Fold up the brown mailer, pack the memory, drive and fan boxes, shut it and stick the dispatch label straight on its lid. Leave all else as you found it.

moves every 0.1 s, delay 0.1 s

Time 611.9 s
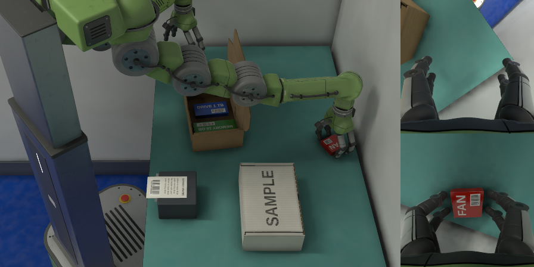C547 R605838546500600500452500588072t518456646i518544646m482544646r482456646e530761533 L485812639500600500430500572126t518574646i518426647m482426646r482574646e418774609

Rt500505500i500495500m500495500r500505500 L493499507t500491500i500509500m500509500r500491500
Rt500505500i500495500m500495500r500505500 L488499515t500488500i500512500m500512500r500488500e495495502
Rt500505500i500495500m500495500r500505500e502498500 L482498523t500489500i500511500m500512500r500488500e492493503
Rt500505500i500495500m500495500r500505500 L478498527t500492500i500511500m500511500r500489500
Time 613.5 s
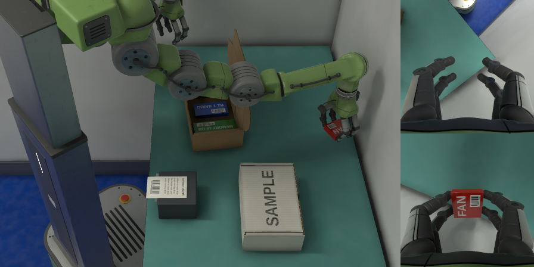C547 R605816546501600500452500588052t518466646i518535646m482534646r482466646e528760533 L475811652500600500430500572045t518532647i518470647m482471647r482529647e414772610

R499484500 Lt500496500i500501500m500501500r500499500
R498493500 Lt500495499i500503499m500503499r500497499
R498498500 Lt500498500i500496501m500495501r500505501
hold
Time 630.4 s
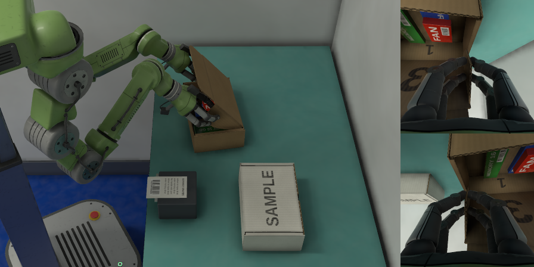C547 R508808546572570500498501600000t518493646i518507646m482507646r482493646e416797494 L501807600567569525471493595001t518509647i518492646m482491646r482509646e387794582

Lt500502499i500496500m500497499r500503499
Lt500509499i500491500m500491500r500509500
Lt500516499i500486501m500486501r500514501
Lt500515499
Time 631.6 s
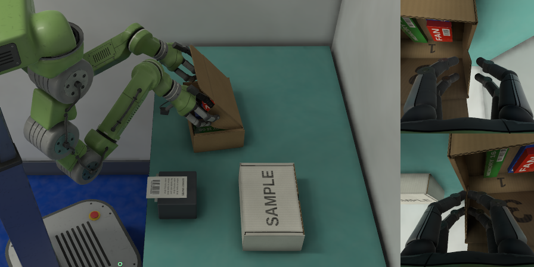C547 R507808546573568501498500600000t518494646i518507646m482507646r482493646e415797493 L493801599571566526473492596032t518524647i518476647m482476647r482524647e379795582

R495506499502499493500 L473483496516514499500
R496507499502499492500 L478486497523519501500
R496507499502499492500m500482491 L481489497527521502500
R496505500501499494500 L483490496529523502500
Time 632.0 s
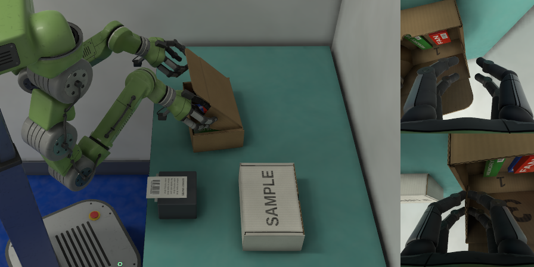C547 R506811546579561503497498600000t518494646i518507646m482507646r482493646e411798487 L483795597577559526497463593032t518524647i518476647m482476647r482524647e367795582

R497504500501500496500 L484490494529524502500
R498502500501500497500 L487487491529524503500
L493484488529523503500
L498482484529523502500
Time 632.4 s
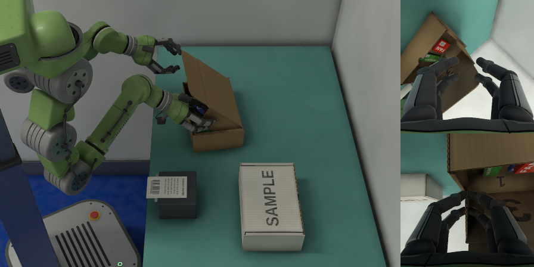C547 R505812546582558504497497600000t518494646i518507646m482507646r482493646e409798485 L478789593583552522528429565032t518524647i518476647m482476647r482524647e359794582

L501481482529523502500
L504482478527522502500
L507486474523519503500
L509491473518515502500
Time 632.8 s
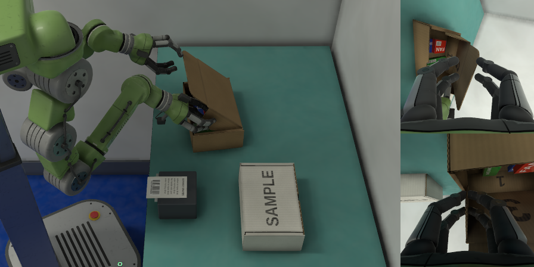C547 R505812546582558504497497600000t518494646i518507646m482507646r482493646e409798485 L480782584587548514544413522032t518524647i518476647m482476647r482524647e360792583

L510494475512510501500
L507497482507506500500
hold
L499499498
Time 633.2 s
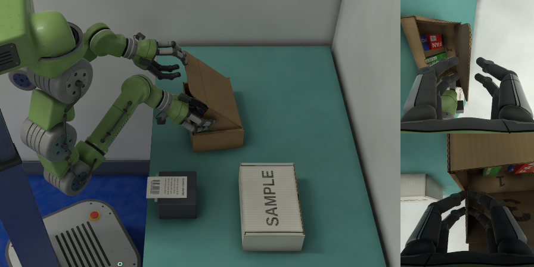C547 R505812546582558504497497600000t518494646i518507646m482507646r482493646e409798485 L483781576587547512547412506032t518524647i518476647m482476647r482524647e364792583

Ri500484492m500481490 L499499500
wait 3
L500500501
hold
hold
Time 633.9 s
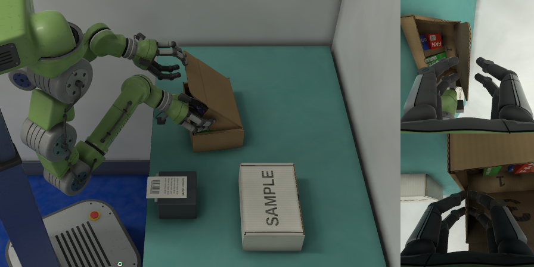C547 R505812546582558504497497600000t518494646i518507646m482507646r482493646e409798485 L484781577588547512546412506032t518524647i518476647m482476647r482524647e364792583

L500500500t500498500i500501500m500501500r500499500
L505502497500500501500t500494500i500506500m500505500r500495500
L510503494500500502500
L512504493500500502500t500494500i500506500m500505500r500495500
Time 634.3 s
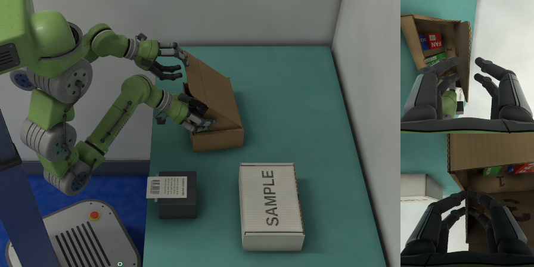C547 R505812546582558504497497600000t518494646i518507646m482507646r482493646e409798485 L486782575587548511548412506023t518519647i518480647m482479647r482520647e367792582

L512505493500500502500t500494500i500506500m500505500r500495500
L507503496t500494500i500506500m500505500r500495500
Lt500494500i500506500m500505500r500495500
Lt500494500i500506500m500506500r500495500
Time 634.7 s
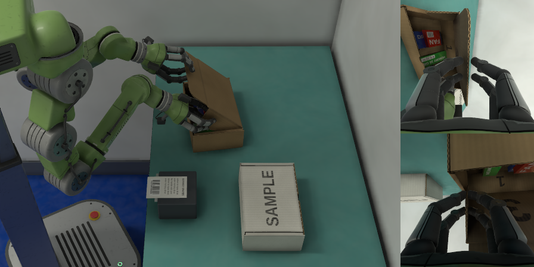C547 R505812546582558504497497600000t518494646i518507646m482507646r482493646e409798485 L489783574586550512549413506009t518512647i518487647m482485647r482515647e371792581

Lt500494500i500506500m500506500r500495500
Lt500494500i500506500m500506500r500495500
Li500501500m500506500r500494500
Lt500499499i500500499m500501500r500494500
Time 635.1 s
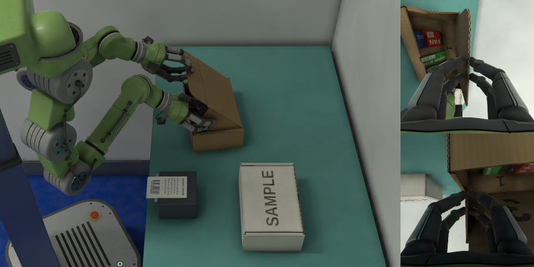C547 R505812546582558504497497600000t518494646i518507646m482507646r482493646e409798485 L489783574586550512549413506001t518507648i518490648m482490647r482509647e371792581

Lt500496498i500505498m500503498r500498499
Lt500493497i500511496m500508496r500495497
Lt500490496i500516494m500514494r500490495
Lt500490496r500490495
Lr500490495
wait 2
Rt500506497i500492496m500490495r500510495
Rt500501500i500499500m500499500r500501500
Rt500499500i500501500m500501500r500499500
Rt500498500i500501500m500501500r500499500
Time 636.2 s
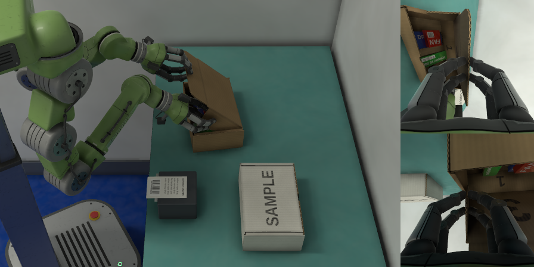C547 R505812546582558504497497600000t518492646i518508646m482508647r482492647e409798485 L489783574586550512549413506000t518506647i518492647m482492647r482507646e371792581

Ri500502500m500502500r500498500
Rt500498500i500503500m500503500r500498500
Rt500491500i500509500m500509500r500491500
Rt500484500i500514500m500514500r500486500
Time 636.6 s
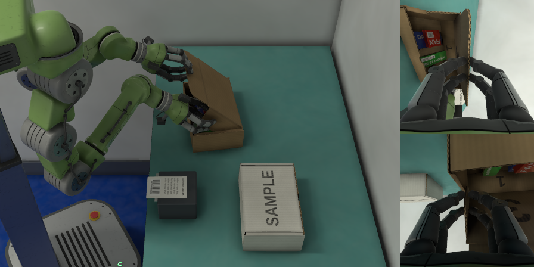C547 R505812546582557504497497600009t518487647i518512646m482512647r482488647e409798485 L489783574586550512549413506000t518506647i518492647m482492647r482507646e371792581

Rt500478499i500517500m500517500r500483500
Rt500485499i500514500m500514500r500487500
Rt500495500i500508500m500508500r500492500
Rt500502501
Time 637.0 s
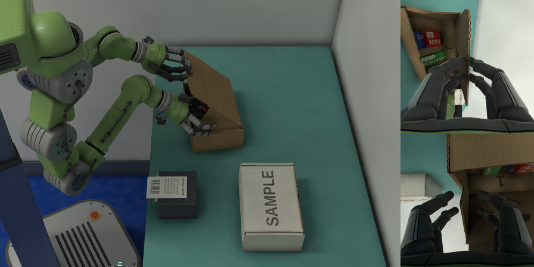C547 R505812546582557504497497600045t518467646i518529646m482529647r482472647e409798485 L489783574586550512549413506000t518506647i518492647m482492647r482507646e371792581

R495496499
R487489498499499501500
R479480496498498501500
R472474494497498501500
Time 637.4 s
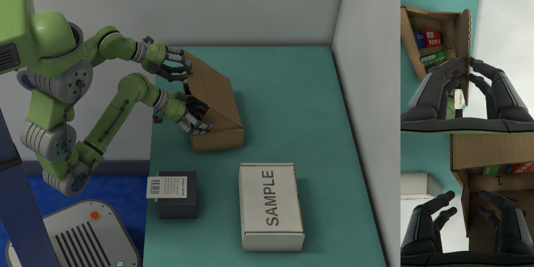C547 R501808545581558505495498600044t518470647i518530646m482530647r482470647e409797483 L489783574586550512549413506000t518506647i518492647m482492647r482507646e371792581

R477475483497498503500
R492482465498498506500 Lt500489495
R512490459498499513500
R531492466497499521500
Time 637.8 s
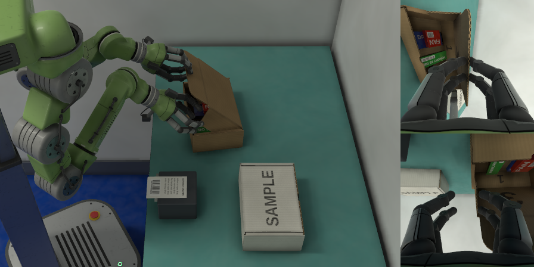C547 R497800533575566505492501600044t518470647i518530646m482530647r482470647e404795481 L489783574586550512549413506000t518506647i518492647m482492647r482507646e371792581

R542493481497499526500 L500500500
R545493497498498527500
R545493507498498527500
R544496515498498526500
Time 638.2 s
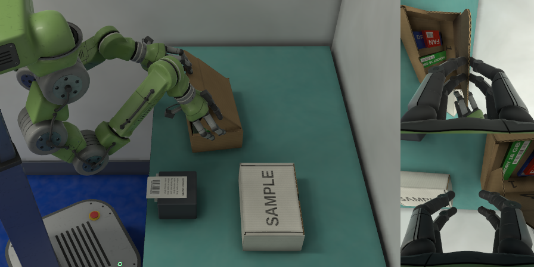C547 R515798530544590504489501599044t518470647i518530646m482530647r482470647e431788502 L489783574586550512549413506000t518506647i518492647m482492647r482507646e371792581

R542501524498498525500
R537507534498498523500
R529513544498499518500e552467529
R522519552498500513500e541475531
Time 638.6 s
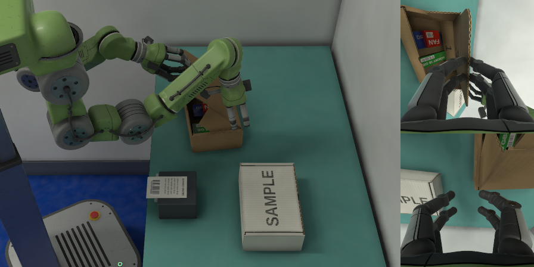C547 R530801543513599502487500599044t518470647i518530646m482530647r482470647e459771514 L489783574586550512549413506000t518506647i518492647m482492647r482507646e371792581

R518522556499500511500
R517523556499500510500
R516523552499500508500
R510525546500500506500
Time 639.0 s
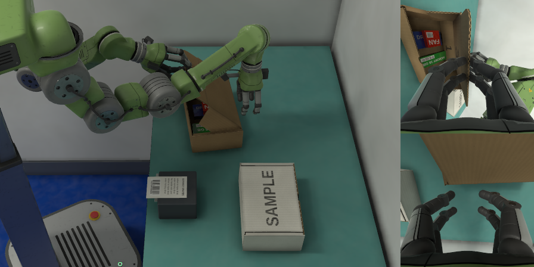C547 R538810565497600499487501599044t518470647i518530646m482530647r482470647e474761528 L489783574586550512549413506000t518506647i518492647m482492647r482507646e371792581

R499527537501500503500
R491527528501499501500
R489524518
R490518511
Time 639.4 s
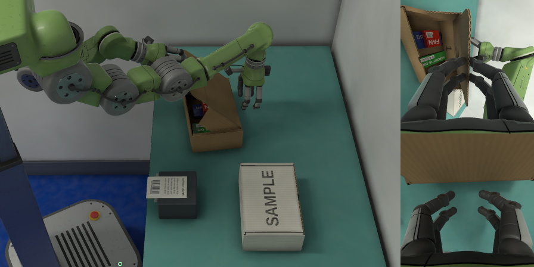C547 R537819578492600499487500599044t518470647i518530646m482530647r482470647e477759536 L489783574586550512549413506000t518506647i518492647m482492647r482507646e371792581

R494510504
hold
hold
R499500500
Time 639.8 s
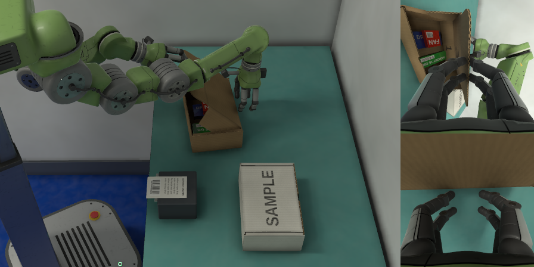C547 R536822579493600499487500599044t518470647i518530646m482530647r482470647e476760536 L489783574586550512549413506000t518506647i518492647m482492647r482507646e371792581

L498503500500500498500
L495507500500500493500
L492511500501500488500
L491513500502500484500
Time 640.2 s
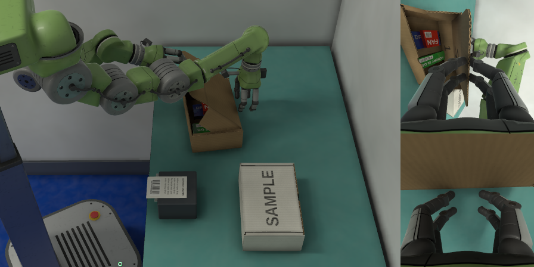C547 R536822579493600499487500599044t518470647i518530646m482530647r482470647e476760536 L488784573590541512541409506000t518506647i518492647m482492647r482507646e364794583

L491515500502500481500
L493515500503500479500
L495514500503500478500
L498511499502500478500t501488494i500513494m500510495r500490496
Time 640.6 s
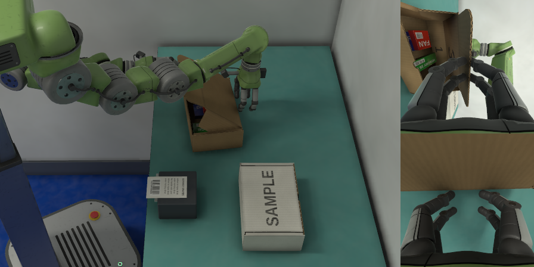C547 R535822579493600499487500599044t518470647i518530646m482530647r482470647e476760536 L485789574598514514514401502000t518507648i518492647m482493646r482508646e351796587

L500510498502501482500
L503509498501501488500i500511495m500509497
L505509499501501494500
L507510499
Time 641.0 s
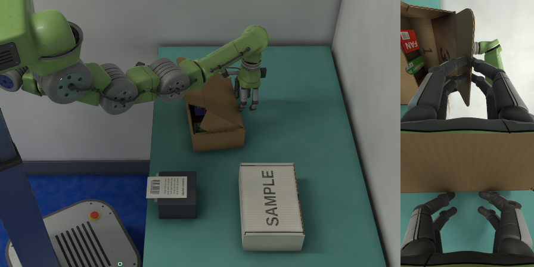C547 R536822579494600499487500599044t518470647i518530646m482530647r482470647e476760536 L485792573599495513495400499000t519508648i518493646m482494646r482509647e350798588

L508511500
L510513500
L511515501i500508498m500506498r500487495
L511516501
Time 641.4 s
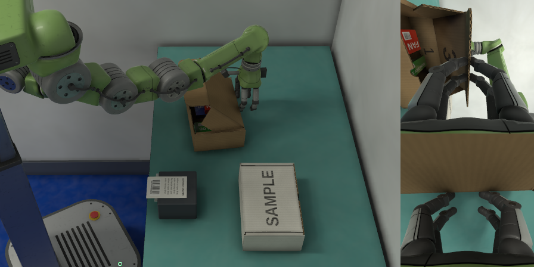C547 R536822579494600499487500599044t518470647i518530646m482530647r482470647e476760536 L488796574599495513495400499000t519508647i518494647m482494646r482508646e352799587

L509516500
Rt501500499i500501501 L509514500t499487494i500511494m500510495r500490495
R498496499 L508512500
R498488499 Li500514493m500513494r500492496
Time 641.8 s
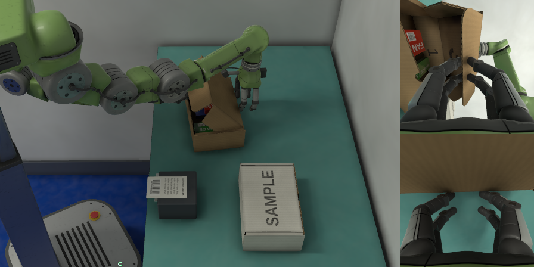C547 R536822579493600499487500599044t519470646i518530647m482530647r482470647e476760536 L491801574599494513495400499000t518506646i518490648m482490648r482507645e355801585

R495481495500500500500
R489476487500501498500
R485476479500501497500
R483476474500500497500t499500501
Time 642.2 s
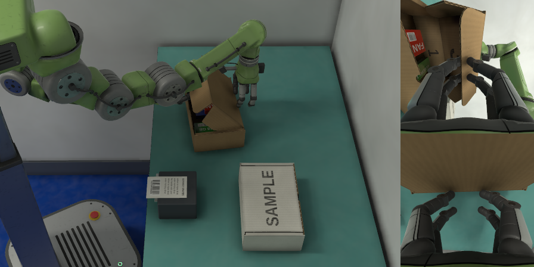C547 R532813574496600500487500599045t519470646i518531647m482530647r482470647e472764532 L492801574599494513494400499000t518505646i518490648m482490648r482507645e355801585

R483480475500500497500
R485487479500500498500 Lt500490496i500516493m500515493r500493498
R489493486i500499499
R494497493499500500500
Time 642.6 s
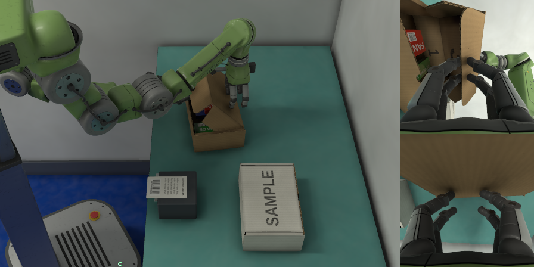C547 R527806566501600501487499599045t518470647i518532647m482530647r482470647e465767526 L492801574599494513495400499000t518506647i518490648m482490648r482507645e355801585

hold
hold
R498503499t501499500i500497500 L503504499t500491496i500514494m500513494r500494498
L504506499t500496499i500506498m500506498r500497500
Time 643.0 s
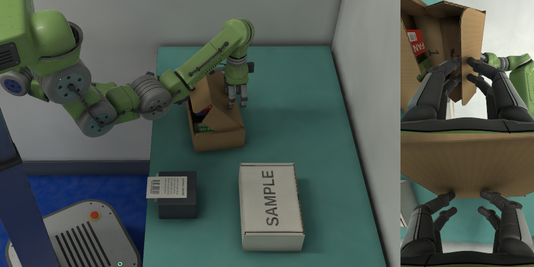C547 R526806566501600500488500599045t518470647i518532647m482530647r482470647e464767526 L492802574599494513495400499000t519506647i518490648m482489648r482507645e355801585

R498503498 L505509499499500502500t500501500i500500499m500499500r500501500
R498504498i500497500 L505510500499500505500i500499499
R498504498i500496500 L504510500499499511500t500502500i500500499m500500499r500502500
Rt501499500 L504509500498499516500t500502500i500500499m500500499r500502501
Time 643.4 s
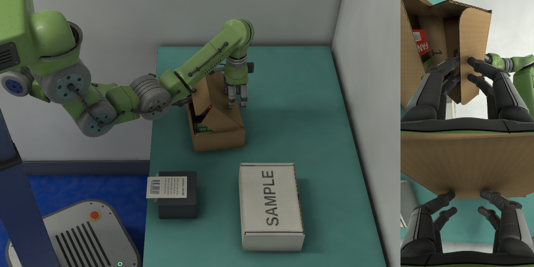C547 R526806566501600500487500599045t518471647i518532647m482530647r482470647e464767526 L493804574599500513500400500008t519508647i518484649m482484649r482509645e356800585

R497504499 L502510500497500519500t500504500i500499498m500499498r500504501
R496505499 L501510500497500520500t500510500i500497497m500496497r500511501
R496505499i500496499 L500508500497500521500t500512499i500496496m500496496r500514501
R496505499i500496499 L499505499498501521500t500512499r500514500
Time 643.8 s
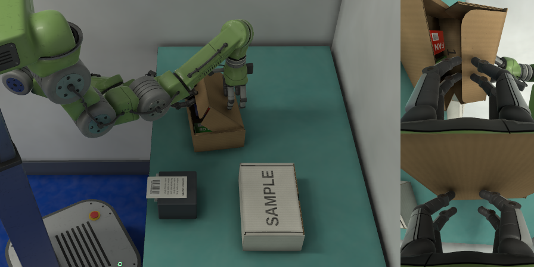C547 R525807565501600500487500599043t519471646i518530647m482530647r482470647e464768525 L493809575595527513526404504021t518518646i518480647m482480647r482519646e358798584

R495506498 L497505498498501520500i500498499m500498499r500512500
R494507498t500498500i500498500 L495505498497501520500t500503501i500500501m500501501r500503501
R493509498i500499500 L494507498497500520500t500498500i500504499m500504499r500496500
R493509498 L494509497498500520500t500493499i500509498m500509498r500488498
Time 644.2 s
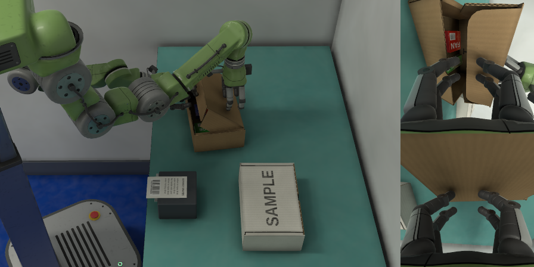C547 R524808565501600500487500599041t519470646i518528646m482530647r482470647e462769525 L490812574584553511552415507027t518522646i518479646m482479646r482524646e364796583

R494509498 L494511497498500518500t500493499i500511497m500510497r500487497
R494509498500500499500i500500501 L493512498498501516500t500495499
R494508498500500498500t500499501i500501501 L493512499498501511500t500505502i500494502m500494502r500505502
R495507499501500496500 L494512499499500507500t500509504i500491503r500508503
